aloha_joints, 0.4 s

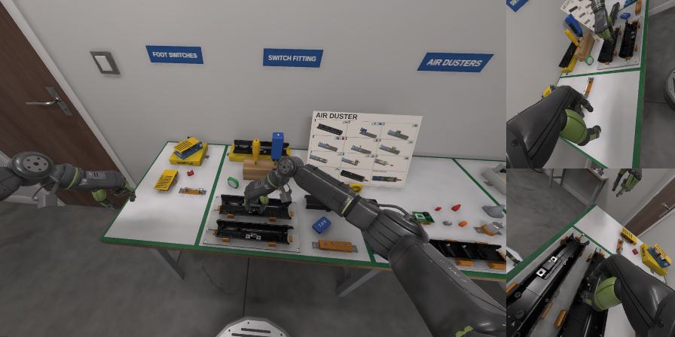R joints 57 13 -67 65 86 -67 -51, 488 28 42, -9 -1 -100, -2 100 -1, 8, tips 15 30 124, 15 62 125, 7 45 63, -10 43 56, -22 41 51. L joints 32 85 -43 91 116 -56 -57, 421 443 141, 0 0 -100, -65 76 0, 18, tips 15 -24 124, 15 -70 125, 6 -43 74, -10 -40 66, -22 -39 60. Torso joints 464. Base. Camera 103 9 636, 71 5 -70, 7 -100 0
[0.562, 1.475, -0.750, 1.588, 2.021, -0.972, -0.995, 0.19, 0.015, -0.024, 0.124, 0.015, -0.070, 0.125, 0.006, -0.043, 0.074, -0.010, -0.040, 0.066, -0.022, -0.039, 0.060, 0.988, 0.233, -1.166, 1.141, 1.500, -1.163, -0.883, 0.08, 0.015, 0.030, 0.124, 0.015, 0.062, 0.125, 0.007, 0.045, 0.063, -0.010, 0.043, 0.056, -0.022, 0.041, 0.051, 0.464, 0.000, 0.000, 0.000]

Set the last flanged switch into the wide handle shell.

[0.561, 1.479, -0.751, 1.592, 2.023, -0.969, -0.995, 0.19, 0.015, -0.023, 0.124, 0.015, -0.070, 0.125, 0.006, -0.043, 0.074, -0.010, -0.040, 0.066, -0.022, -0.039, 0.060, 0.972, 0.262, -1.149, 1.189, 1.501, -1.144, -0.871, 0.00, 0.017, 0.043, 0.121, 0.017, 0.051, 0.121, 0.007, 0.045, 0.063, -0.011, 0.042, 0.056, -0.021, 0.041, 0.051, 0.464, 0.000, 0.000, 0.000]
